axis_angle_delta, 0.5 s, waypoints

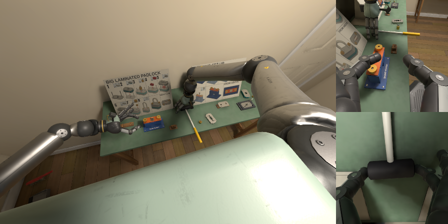R 548 -283 879, 0 1 -100, -4 100 1, 74, tips 0 -48 145, 23 77 145, 0 43 147, -23 80 145. L 429 67 1052, 4 -94 -34, -100 -3 -3, 36, tips 0 28 145, 23 -103 129, 0 -26 146, -23 -98 133. Base. Head -16 58. Camera 121 -19 1602, 50 -15 -85, -28 -96 0

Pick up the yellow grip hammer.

right position: 0.0 0.0 0.2; gripper: 7.7; thumb: 0.0 -0.2 0.0; index: 0.0 0.2 -0.1; middle: 0.0 0.1 0.0; ring: 0.0 0.1 -0.1
left position: 0.0 0.0 0.0; gripper: 3.6; thumb: 0.0 0.0 0.0; index: 0.0 0.0 0.0; middle: 0.0 0.0 0.0; ring: 0.0 -0.5 -0.5
base: 0.0 0.0 0.0
head: 0.1 -0.1
